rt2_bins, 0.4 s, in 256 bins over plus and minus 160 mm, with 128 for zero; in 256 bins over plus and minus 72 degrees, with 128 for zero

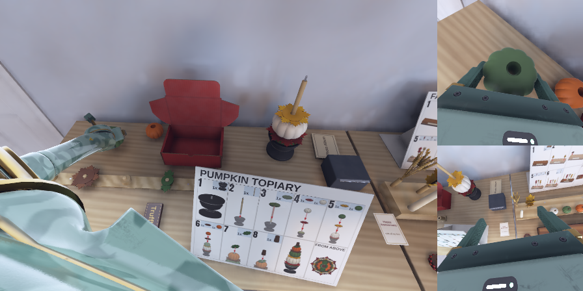R 598 -346 1209, 53 36 -76, 57 -82 0, 110. L 340 732 842, 36 63 -69, 87 -50 1, 96. Base. Head 33 50. Camera 99 42 1477, 54 35 -77, 54 -84 0

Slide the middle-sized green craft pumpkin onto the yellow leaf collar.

0 128 128 128 128 128 128 1 129 127 194 128 127 121 56 128 128 128 128 128
